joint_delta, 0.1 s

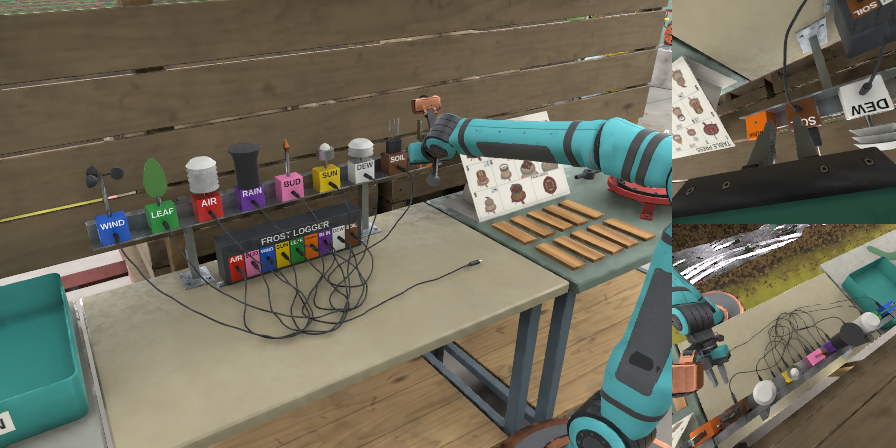R joints -7 -10 109 -39 36 50, 717 -3 260, 77 -28 -58, 35 94 0, 24. Camera -346 925 768, 76 -47 -44, -54 -84 -4

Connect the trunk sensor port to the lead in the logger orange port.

R460487511394613670500
